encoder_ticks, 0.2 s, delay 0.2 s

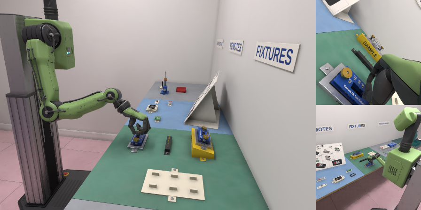R joints 8 15 106 -68 0, 550 -279 44, 15 -25 -96, 99 0 16, 0, tips 18 38 106, 19 52 108, 6 43 71, -10 40 63. Torso joints 710. Base. Camera 646 -1129 475, -3 95 -31, 100 4 4
2140,2216,3250,1276,2053,0,18,38,106,19,52,108,6,43,71,-10,40,63,710,0,0,2048

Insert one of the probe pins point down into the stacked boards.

2136,2214,3237,1295,2041,0,17,38,105,19,51,108,6,43,72,-10,40,63,710,0,0,2048
